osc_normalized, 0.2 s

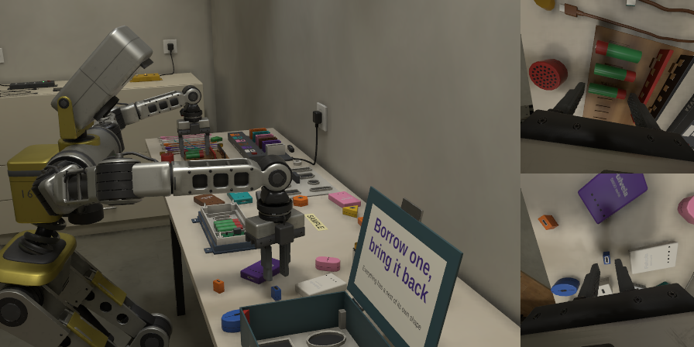R 529 -397 860, 0 0 -100, 86 51 0, 28. L 259 614 831, 0 0 -100, 97 25 0, 78. Base. Camera 516 -1533 1430, -1 95 -30, 100 0 -3

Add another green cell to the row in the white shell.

[0.000, 0.000, 0.000, 0.000, 0.000, 0.000, 0.49, 0.000, 0.000, 0.000, 0.000, 0.000, 0.000, 0.09, 0.000, 0.000, 0.000]
